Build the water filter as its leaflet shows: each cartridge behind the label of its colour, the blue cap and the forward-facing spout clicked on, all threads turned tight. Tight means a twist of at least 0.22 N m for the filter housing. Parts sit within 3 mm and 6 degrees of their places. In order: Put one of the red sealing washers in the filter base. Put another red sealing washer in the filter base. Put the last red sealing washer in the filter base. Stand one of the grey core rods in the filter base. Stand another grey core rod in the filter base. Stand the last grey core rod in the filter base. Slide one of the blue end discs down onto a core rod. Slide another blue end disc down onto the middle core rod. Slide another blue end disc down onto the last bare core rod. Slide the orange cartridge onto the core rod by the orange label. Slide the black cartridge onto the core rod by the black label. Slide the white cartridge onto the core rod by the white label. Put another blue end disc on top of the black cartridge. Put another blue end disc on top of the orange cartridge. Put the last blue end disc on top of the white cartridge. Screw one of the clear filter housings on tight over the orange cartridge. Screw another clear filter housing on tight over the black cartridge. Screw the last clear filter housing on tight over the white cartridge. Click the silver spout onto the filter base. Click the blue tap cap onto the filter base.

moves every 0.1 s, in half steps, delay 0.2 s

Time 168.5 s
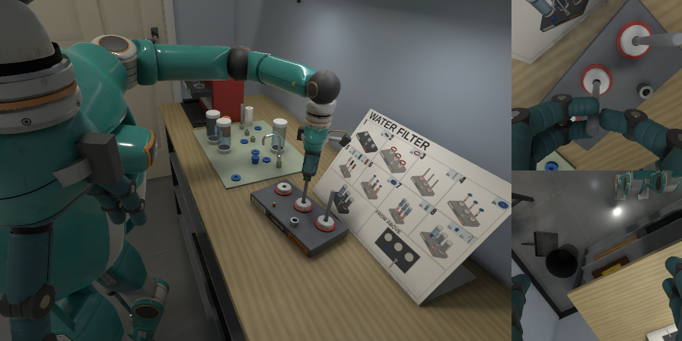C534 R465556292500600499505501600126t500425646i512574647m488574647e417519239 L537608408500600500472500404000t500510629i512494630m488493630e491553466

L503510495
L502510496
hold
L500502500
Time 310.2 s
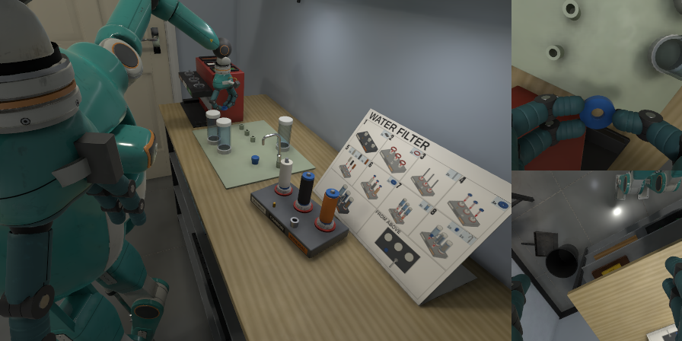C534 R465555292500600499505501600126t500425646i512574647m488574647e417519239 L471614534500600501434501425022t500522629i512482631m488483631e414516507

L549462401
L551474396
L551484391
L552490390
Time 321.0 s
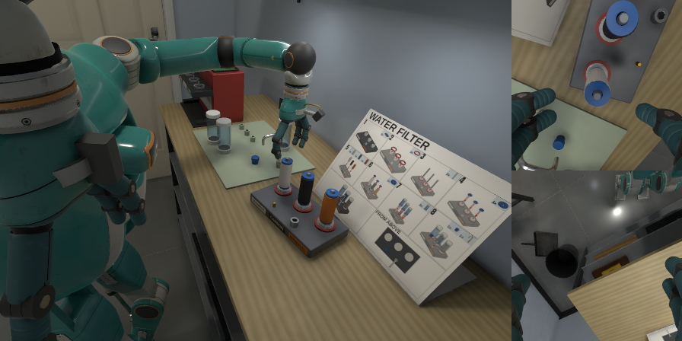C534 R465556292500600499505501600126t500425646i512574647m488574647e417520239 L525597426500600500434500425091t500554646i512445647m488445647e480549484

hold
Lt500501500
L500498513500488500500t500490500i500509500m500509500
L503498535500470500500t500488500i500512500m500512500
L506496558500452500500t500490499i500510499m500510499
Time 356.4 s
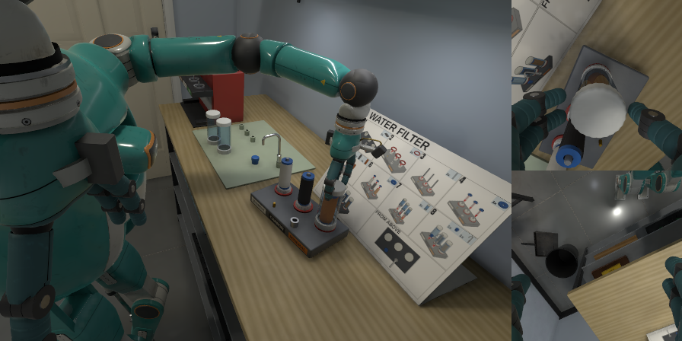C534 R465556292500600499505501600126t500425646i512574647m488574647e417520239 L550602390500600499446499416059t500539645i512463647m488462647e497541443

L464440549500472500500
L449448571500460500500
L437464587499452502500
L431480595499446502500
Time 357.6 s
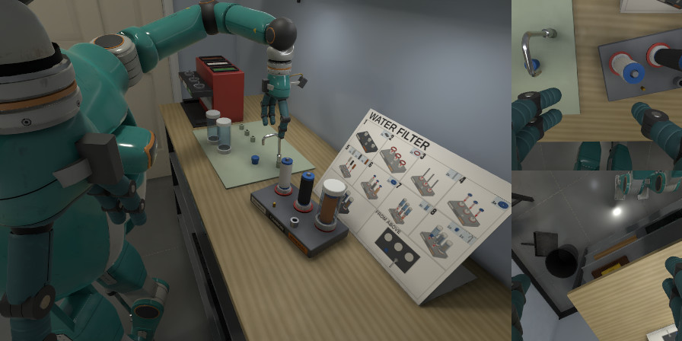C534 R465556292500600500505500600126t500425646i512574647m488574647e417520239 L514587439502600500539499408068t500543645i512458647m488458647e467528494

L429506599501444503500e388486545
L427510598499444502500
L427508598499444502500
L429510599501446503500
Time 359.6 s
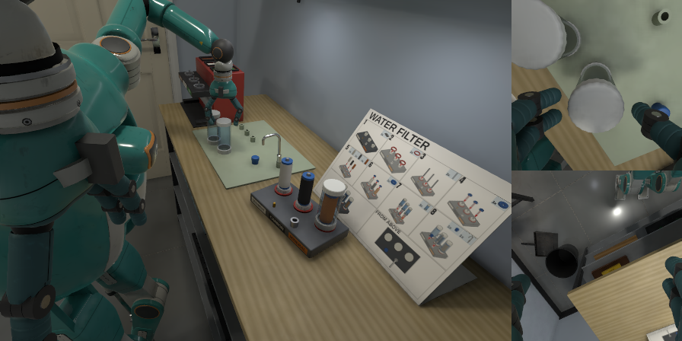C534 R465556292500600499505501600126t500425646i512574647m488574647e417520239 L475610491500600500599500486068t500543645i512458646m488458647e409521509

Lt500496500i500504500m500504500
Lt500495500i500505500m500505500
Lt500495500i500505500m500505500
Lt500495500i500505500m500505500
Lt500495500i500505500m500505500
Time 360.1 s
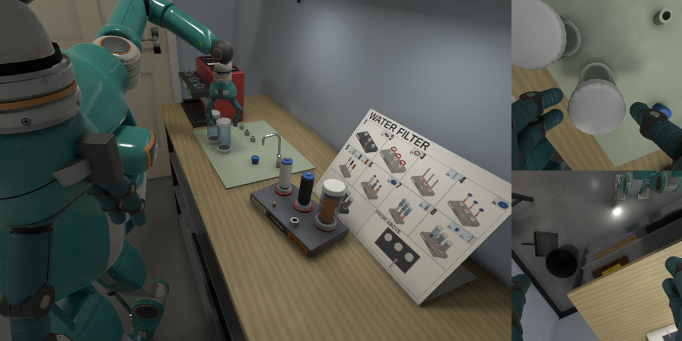C534 R465556292500600499505501600126t500425646i512574647m488574647e417520239 L475610491500600500599500486063t500540645i512460647m488460647e409521509

Lt500495500i500505500m500505500
Lt500495500i500505500m500505500
Lt500495500i500505500m500505500
Lt500499500i500505500m500505500
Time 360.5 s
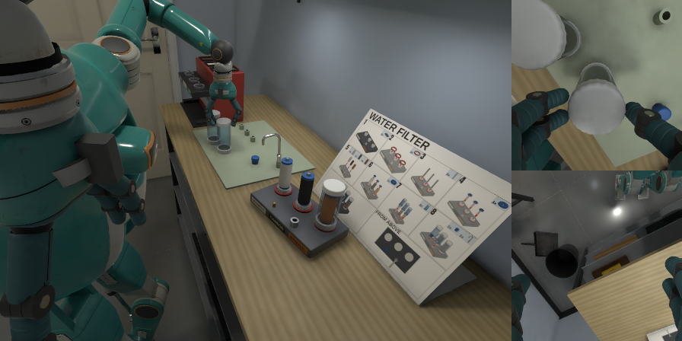C534 R465556292500600499505501600126t500425646i512574647m488574647e417520239 L475610491500600500599500486051t500535646i512466647m488466647e409521509

Lt500501500i500499500m500506500
Lt500495499i500503499m500503499
Lt500484496i500510498m500509498
Lt500475493i500517496m500515496
Lt500475492i500519495m500518495
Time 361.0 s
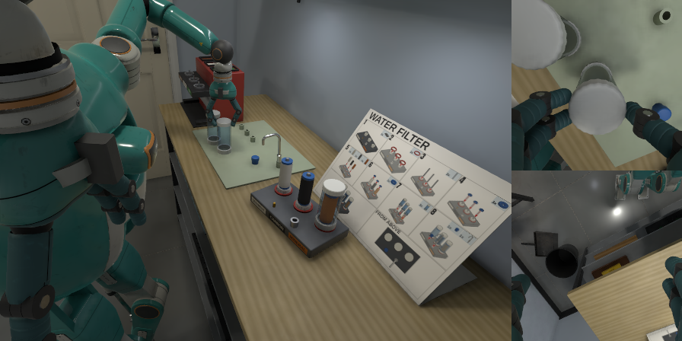C534 R465556292500600499505501600126t500425646i512574647m488574647e417520239 L475610491500600500599500486046t500533646i512468646m488470647e409521509

Lt500475492i500520495m500519495
L500496500
L500492500
L500486500
L500484500
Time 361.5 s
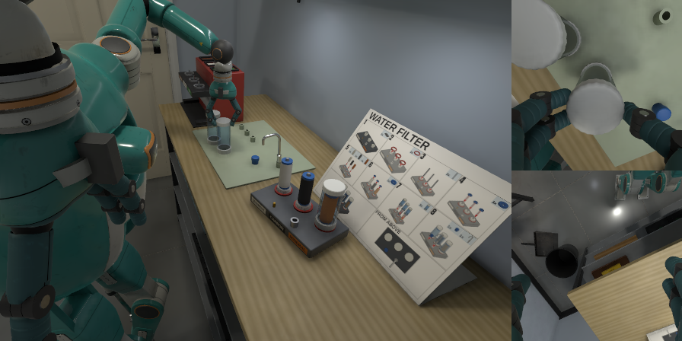C534 R465556292500600499505501600126t500425646i512574647m488574647e417520239 L475609491500600500599500486043t500530645i512469646m488471647e409521509

L500488500
hold
hold
hold
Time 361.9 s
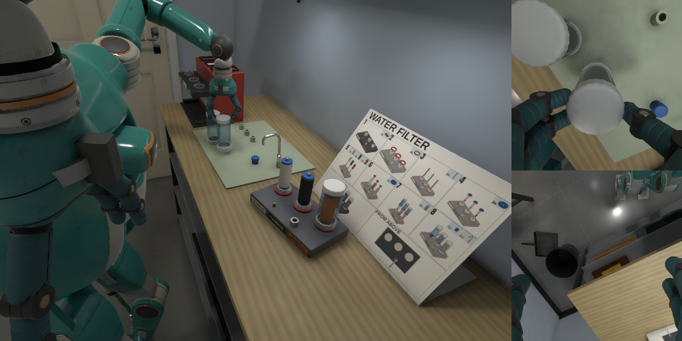C534 R465555292500600499505501600126t500425646i512574647m488574647e417520239 L475607491500600500599500486043t500530645i512469646m488471647e408521509

L510488478500490500500
L521474455500478500500
L535460430500466500500
L546450416500458500500
L553446408499452502500
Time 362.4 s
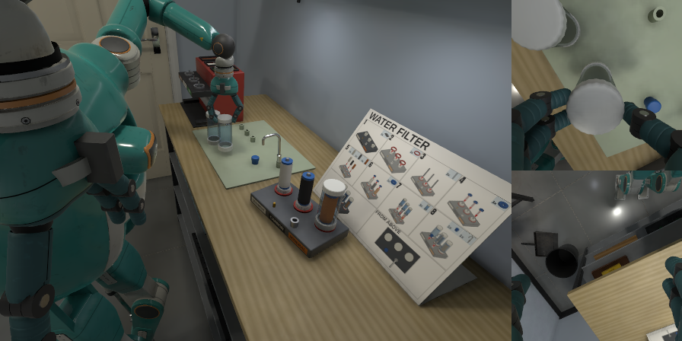C534 R465555292500600499505501600126t500425646i512574647m488574647e417520239 L477604486500600500600500494043t500530645i512469646m488470647e410521509

L555444407497450501500
L560442407498448499500
L561442407500448500500e609504476
L565442409499448502500e609496465
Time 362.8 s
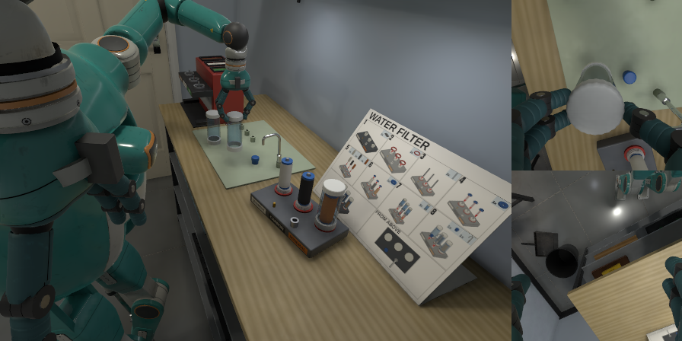C534 R465556292500600499505501600126t500425646i512574647m488574647e417520239 L488593468500600500596500527043t500530645i512469646m488471647e427524510

L569440411500446500500
L570442413500448500500
L571444416498448499500
L576444419498448499500
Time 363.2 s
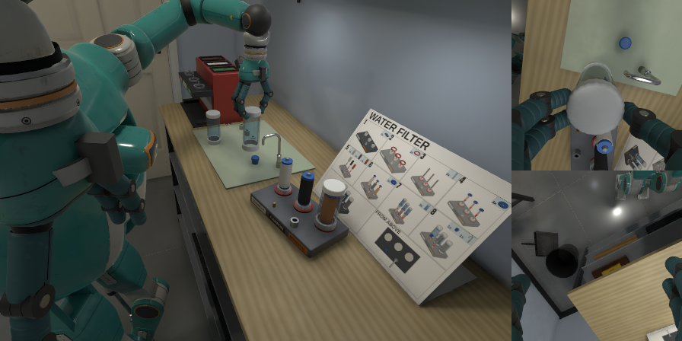C534 R465555292500600499505501600126t500425646i512574647m488574647e417520239 L502580448500600500579500562043t500530645i512469646m488471647e451524502

L580446419500446500500
L583452422500446500500e575476412
L585460423500446500500e567476405
L588470426501448498500
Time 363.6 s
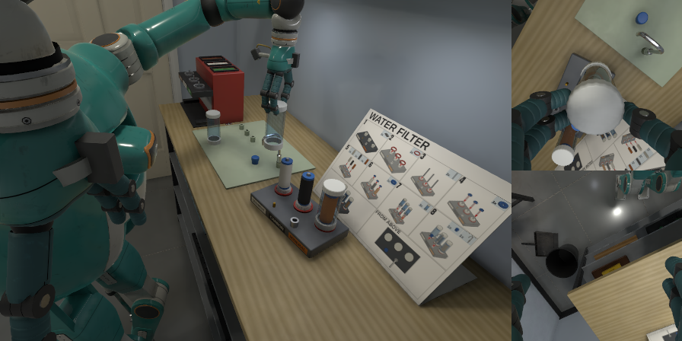C534 R465555292500600499505501600126t500425646i512574647m488574647e417520239 L518568431499600500549500587043t500530645i512469646m488471647e471521487

L585488432501450498500
L572512446499458497500
L559534459499468497500
L537548478501480498500
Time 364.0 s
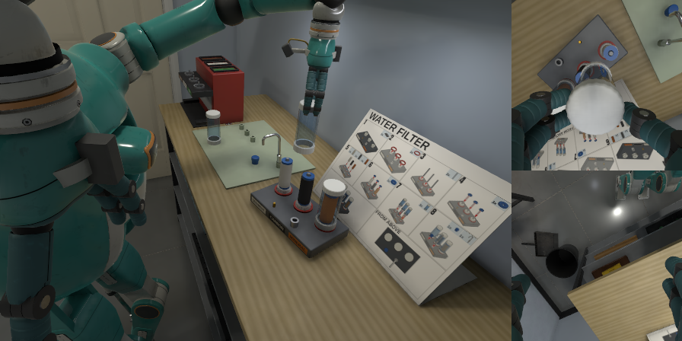C534 R465556292500600499505501600126t500425646i512574647m488574647e417520239 L536562415499600500513500599043t500530645i512469646m488471647e485517466

L519548489501490498500
L507532499
hold
L499500502498500499500
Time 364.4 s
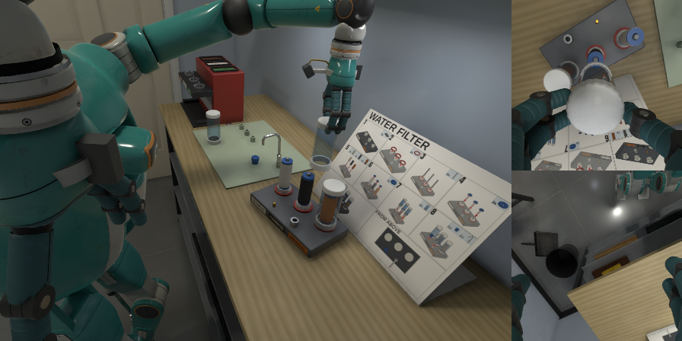C534 R465556292500600499505501600126t500425646i512574647m488574647e417520239 L545571409499600501496499600043t500530645i512469646m488471647e490521457

hold
L496500498500498500500
L479502497500484500500
L461506497500470500500
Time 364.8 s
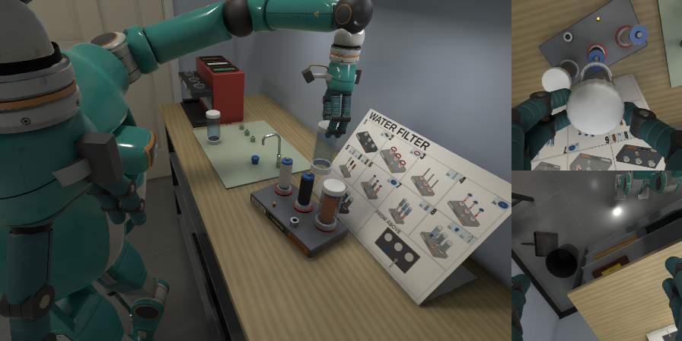C534 R465555292500600499505501600126t500425646i512574647m488574647e417520239 L545572409500600500495500600043t500530645i512469646m488471647e490522458

L463514498500462500500
L474524499500462500500
L487546498499462502500
L497564501499466502500
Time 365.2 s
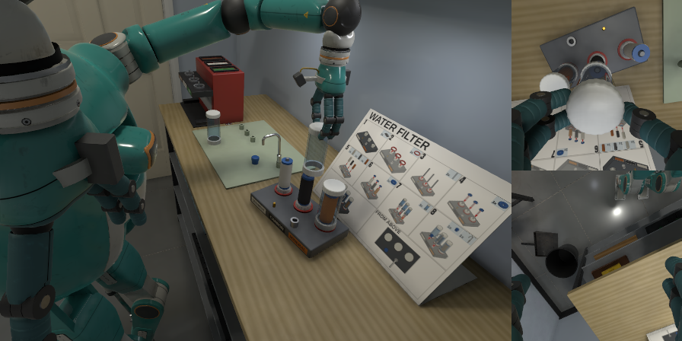C534 R465555292500600499505501600126t500425646i512574647m488574647e417520239 L539574408500600500477500597043t500530645i512469646m488471647e488521462

L500578500500478500500
L500580500500492500500
L500568500
L500552500
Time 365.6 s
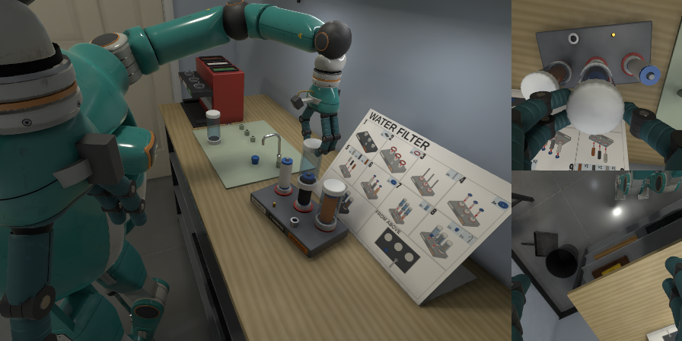C534 R465556292500600499505501600126t500425646i512574647m488574647e417520239 L538586408500600500455500589043t500530645i512469646m488471647e489526464

L500532500
L500520500
L500510500
L500508500
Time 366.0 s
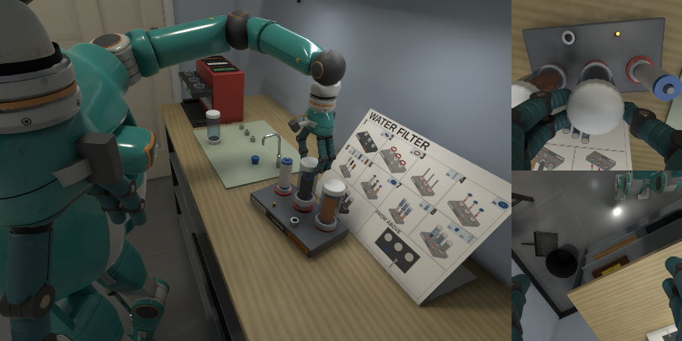C534 R465556292500600499505501600126t500425646i512574647m488574647e417520239 L538598408500600500455500589043t500530645i512469646m488471647e490532464

hold
hold
hold
hold
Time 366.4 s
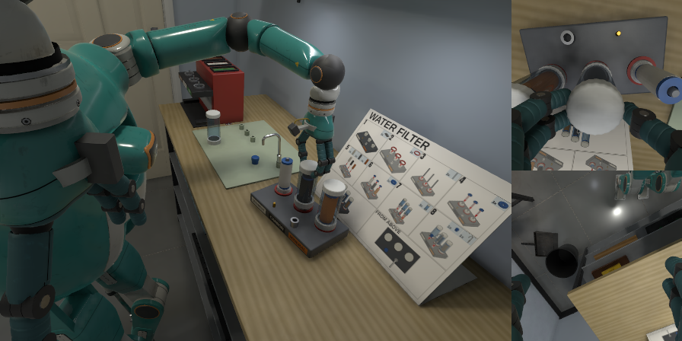C534 R465556292500600499505501600126t500425646i512574647m488574647e417520239 L538600408500600500455500589043t500530645i512469646m488471647e490532464

L498498499500542500500
L498500499500586500500
L498500499500606500500e499502502
L497500501500606500500
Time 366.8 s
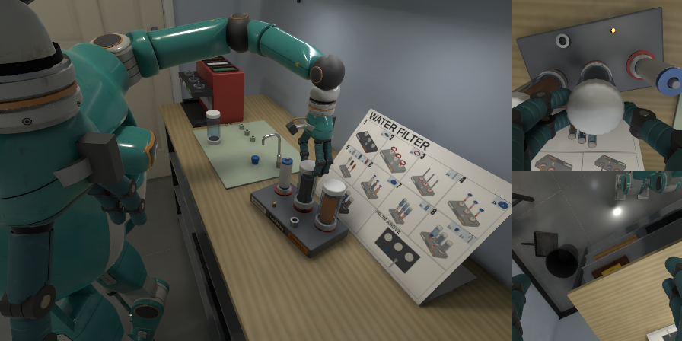C534 R465556292500600499505501600126t500425646i512574647m488574647e417520239 L538600408500600500474500597043t500530645i512469646m488471647e490533464

L497500501500608500500t500476492m500520494
L497500501500608500500
L496500503500608500500
L498500504501608498500
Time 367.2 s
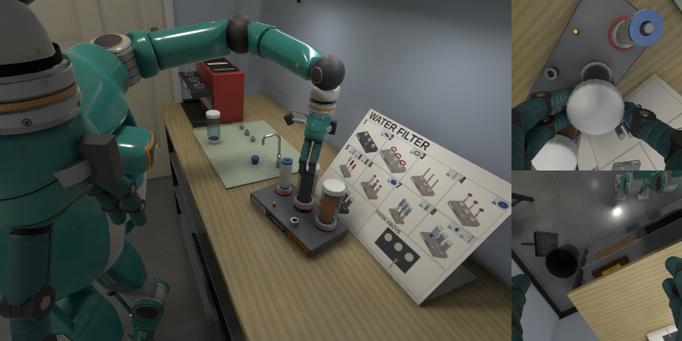C534 R465556292500600499505501600126t500425646i512574647m488574647e417520239 L538600408500600500550500587043t500530645i512469646m488471647e490534465

L497500505503606499500
L497500505503606499500
L499500506502608501500
L498500508502608501500
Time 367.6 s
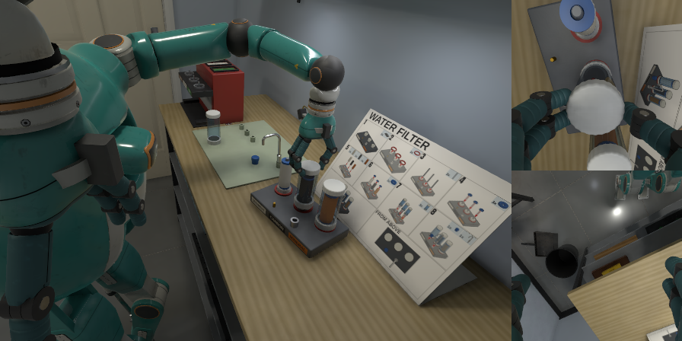C534 R465556291500600499505501600126t500425646i512574647m488574647e417520239 L538600407500600500597500526043t500530645i512469646m488471647e490536465

L500500509501606498500e498500504
L500500509501606498500e498498504
L503500508501608498500
L503500508501608498500
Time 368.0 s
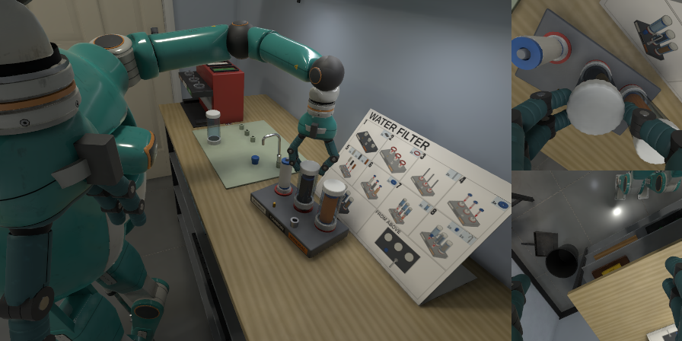C534 R465555291500600499505501600126t500425646i512574647m488574647e417520239 L537600407500600499587500450043t500530645i512469646m488471647e490537465

L505500509501606498500
L505500509501606498500
L506500507501606498500
L506500507501608498500
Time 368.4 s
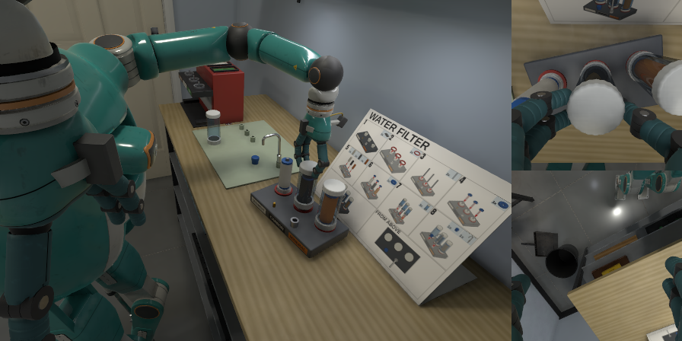C534 R465556292500600499505501600126t500425646i512574647m488574647e417520239 L537600407500600500525500403043t500531645i512469646m488471647e490538465

L506500505501606498500
L507500503501606498500
L507500503501606498500
L507500503500606500500e501498498
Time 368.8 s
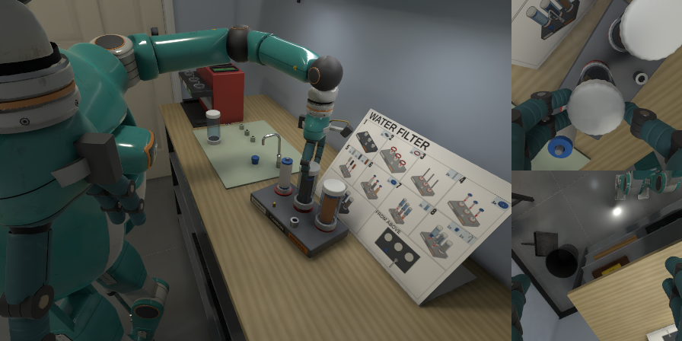C534 R465555292500600499505501600126t500425646i512574647m488574647e417520239 L537601408500600500449500414043t500531645i512470646m488471646e490540466

L506500501500606500500
L506500501501608498500
L504500500501608498500
L504500500500606500500
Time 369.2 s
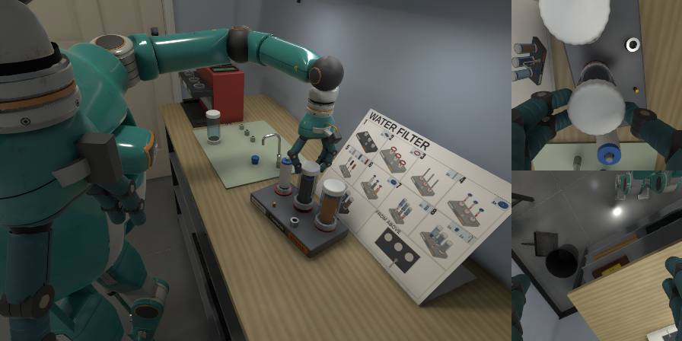C534 R465556292500600499505501600126t500425646i512574647m488574647e417520239 L537601408499600500403499475043t500531645i512470646m488471646e490540466

L503500499500608500500
L503500499501600498500t500481495i500514497m500514497
L501500498501564498500t500494499i500505499m500505499
L500500500500524500500t500501500i500499500m500499500
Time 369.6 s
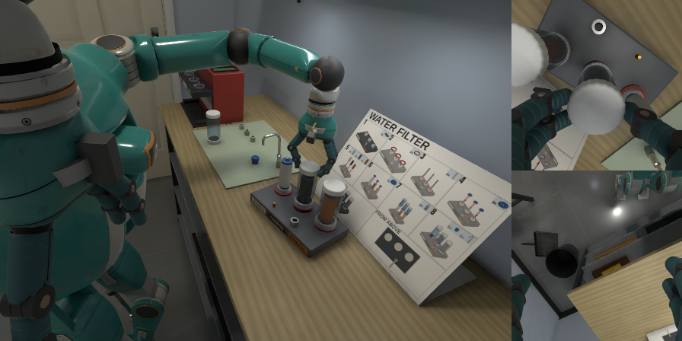C534 R465556292500600499505501600126t500425646i512574647m488574647e417520239 L538601408500600500414500550043t500531645i512470646m488471646e491542466

L500500500t500502500i500498500m500498500
Lt500503500i500497500m500497500
Lt500504500i500496500m500496500
Lt500505500i500495500m500494500
Lt500503500i500497500
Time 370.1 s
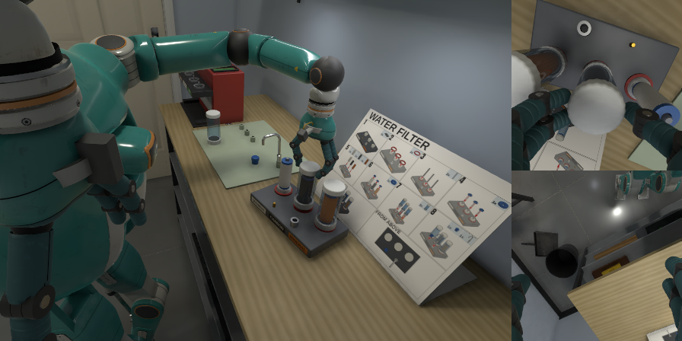C534 R465556292500600499505501600126t500425646i512574647m488574647e417520239 L538601408500600500425500566049t500534645i512467647m488469647e491542466

hold
hold
hold
hold
L500500500500454500500
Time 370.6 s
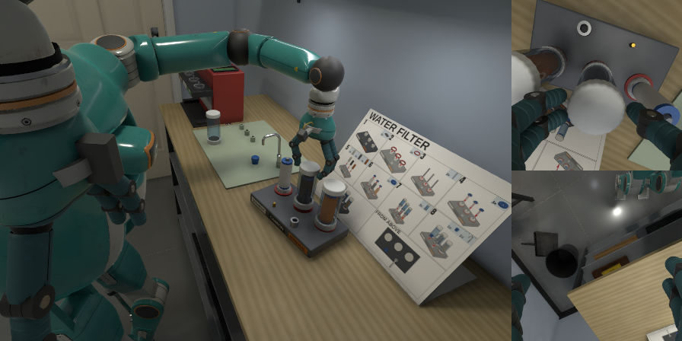C534 R465556292500600499505501600126t500425646i512574647m488574647e417520239 L538601408500600500425500566057t500538645i512463647m488463647e491542466

L500500500500408500500
L500498500500390500500e498490499
L500498500500390500500
L500498500498388499500
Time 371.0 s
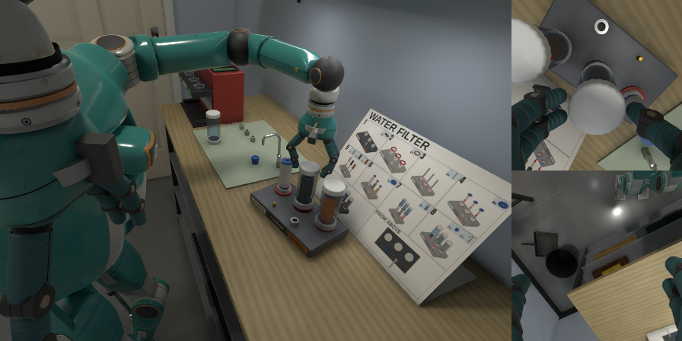C534 R465556292500600499505501600126t500425646i512574647m488574647e417520239 L538601408500600500404500528057t500538645i512463647m488463647e491542466

L500504500498388499500
L500500500500388500500
L500498500499390502500
L500500500499388502500e501490498
